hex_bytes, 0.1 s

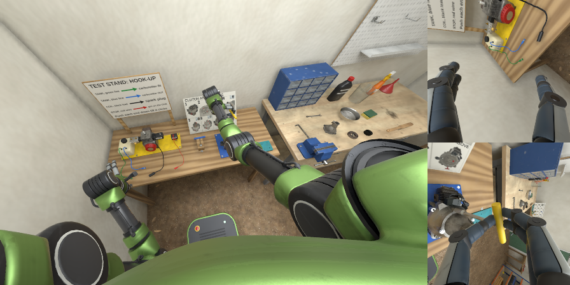R 117 695 661, 76 58 28, 54 -82 21, 7, tips 0 -12 144, 12 11 147, -12 12 146. L -457 686 234, -46 65 61, 39 76 -51, 126, tips 0 75 145, 12 -74 147, -12 -74 147. Base. Head -12 58. Camera 1833, 0 85 53, 100 0 0

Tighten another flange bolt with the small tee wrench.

8088397CE800800800FFF800800800800800800800800800800800800800800800000800800800800800800800800800800800800800800
